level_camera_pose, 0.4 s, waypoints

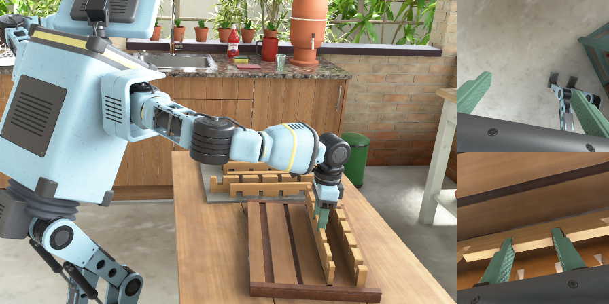R 270 621 1092, -3 100 3, 2 -3 100, 52. L -539 465 1981, 0 100 0, 77 0 -63, 110. Base. Camera 706, 2 37 93, 100 -5 0
R568655523497600503502497600052 L365616745500600500577500437110 B500500500

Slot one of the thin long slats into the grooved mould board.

R567657522497600503502497600043
